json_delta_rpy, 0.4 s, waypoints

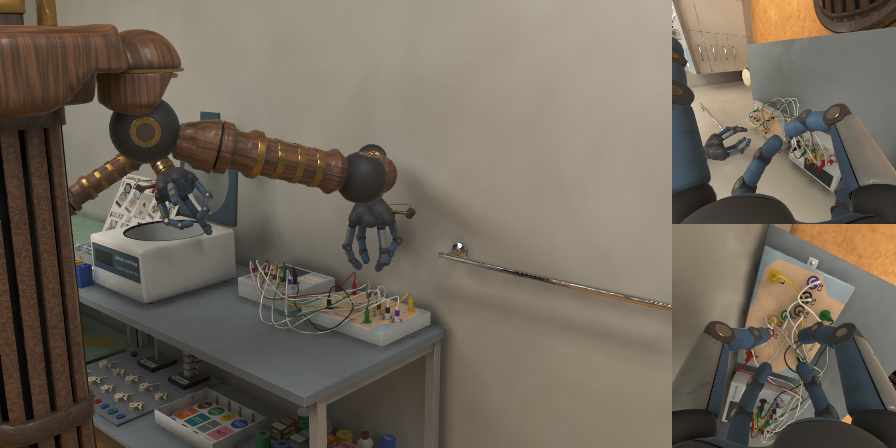R 803 -182 178, 0 0 -100, -91 42 0, 61, tips 0 -41 179, 39 0 178, 0 40 179, -40 0 179. L 521 228 276, 0 -71 -70, -70 50 -50, 13, tips 0 16 163, 146 0 157, 0 -16 163, -146 0 157. Base. Camera -650 -1413 755, 71 66 -24, 68 -73 -1

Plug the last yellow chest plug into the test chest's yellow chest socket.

{"right": {"position": {"x": -110.3, "y": -5.2, "z": 25.9}, "rotation": {"roll": 0.1, "pitch": 0.5, "yaw": 0.1}, "thumb": {"thumb_x": 0.0, "thumb_y": 1.1, "thumb_z": 0.0}, "index": {"index_x": 1.0, "index_y": 0.0, "index_z": 0.2}, "middle": {"middle_x": 0.1, "middle_y": 0.2, "middle_z": -0.1}, "ring": {"ring_x": -0.5, "ring_y": 0.0, "ring_z": 0.0}}, "left": {"position": {"x": -0.7, "y": -0.8, "z": 0.4}, "rotation": {"roll": 0.1, "pitch": 0.0, "yaw": 0.0}, "grip": 0.07, "thumb": {"thumb_x": 0.0, "thumb_y": 0.2, "thumb_z": 0.2}, "index": {"index_x": 0.0, "index_y": 0.0, "index_z": -0.8}, "middle": {"middle_x": 0.0, "middle_y": 0.3, "middle_z": 0.4}, "ring": {"ring_x": -0.1, "ring_y": 0.0, "ring_z": 0.2}}, "base": {"forward": -0.1, "left": 0.1, "turn_left": 0.0}}
